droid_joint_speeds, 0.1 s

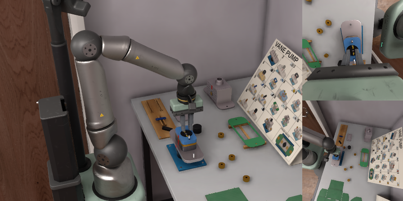R joints 40 -13 45 132 10 57 -91, 336 55 1003, 0 0 -100, -100 1 0, 16. Torso joints 462. Base. Camera -107 -1229 1993, 20 82 -54, 96 -27 -5

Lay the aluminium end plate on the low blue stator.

[0.02, 0.11, 0.41, -0.23, -0.03, 0.08, 0.99, 0.86, 0.000, 0.000, 0.000, 0.00]
